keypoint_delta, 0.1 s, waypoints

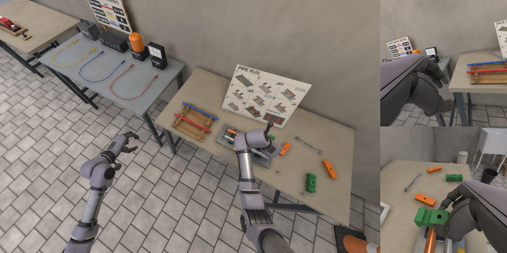R 420 717 261, 27 84 47, 75 12 -65, 14, tips 15 26 124, 22 64 126, 5 45 62, -12 43 56, -28 40 51. L -282 701 264, 45 83 33, 0 37 -93, 34, tips 14 -22 124, 23 -71 125, 5 -71 126, -11 -40 66, -27 -37 60. Base. Head 0 63. Camera 853, 0 89 45, 100 0 0

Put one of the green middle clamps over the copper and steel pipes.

R500509499510501492490498509t505523493i498478492m500500500r500499500l501499502 L501501500500501497500497505t500500500i500499500m500500500r500500499l500500500 B500501500 E498500
